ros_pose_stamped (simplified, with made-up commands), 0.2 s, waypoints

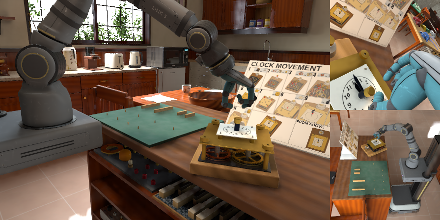R 428 -380 159, 2 -1 -100, 74 -67 2, 14, tips 14 19 91, 15 54 92, 5 37 62. Base. Camera -142 -713 323, 65 71 -26, 74 -67 1
pose: {position: {x: 0.4278, y: -0.3803, z: 0.1587}, orientation: {x: 0.913, y: 0.408, z: 0.008, w: 0.008}}
gripper: {position: 0.0137}
thumb: {thumb_x: 0.0138, thumb_y: 0.0189, thumb_z: 0.0907}
index: {index_x: 0.0148, index_y: 0.0537, index_z: 0.0916}
middle: {middle_x: 0.0051, middle_y: 0.0365, middle_z: 0.0623}
base: {forward: 0.0000, left: 0.0000, turn_left: 0.000}

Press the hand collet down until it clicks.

gripper: {position: 0.0077}
thumb: {thumb_x: 0.0138, thumb_y: 0.0228, thumb_z: 0.0907}
index: {index_x: 0.0158, index_y: 0.0487, index_z: 0.0916}
middle: {middle_x: 0.0051, middle_y: 0.0366, middle_z: 0.0622}
base: {forward: -0.0001, left: 0.0000, turn_left: 0.000}
